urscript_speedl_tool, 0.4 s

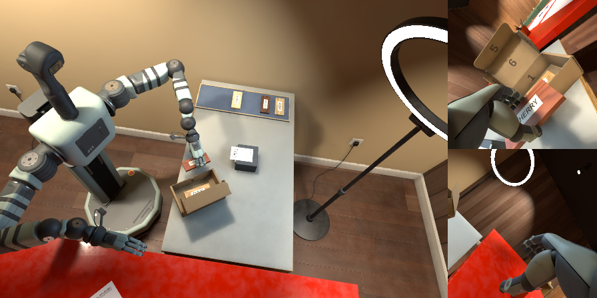R -230 1019 189, 56 81 -16, 78 -58 -21, 66, tips 12 0 105, 17 79 105, 4 78 105, -10 79 102. L -47 1201 622, 5 99 -11, -45 12 88, 50, tips 13 -8 105, 18 -70 106, 3 -71 105, -11 -71 102. Base. Camera 2179, 6 86 50, 100 -7 0

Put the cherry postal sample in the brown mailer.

speedl(in_tool([-0.003, 0.000, 0.001, 0.00, 0.00, 0.00]), a=5) # right
rq_move(46) # right
set_thumb([0.000, 0.000, 0.000]) # right
set_index([0.000, 0.000, 0.000]) # right
set_middle([0.000, 0.000, 0.000]) # right
set_ring([0.000, 0.000, 0.000]) # right
speedl(in_tool([0.068, -0.077, 0.010, 0.02, 0.01, 0.19]), a=5) # left
rq_move(143) # left
set_thumb([0.000, 0.000, 0.000]) # left
set_index([0.000, 0.000, 0.000]) # left
set_middle([0.000, 0.000, 0.000]) # left
set_ring([0.000, 0.000, 0.000]) # left
set_base([0.000, 0.000, 0.000])
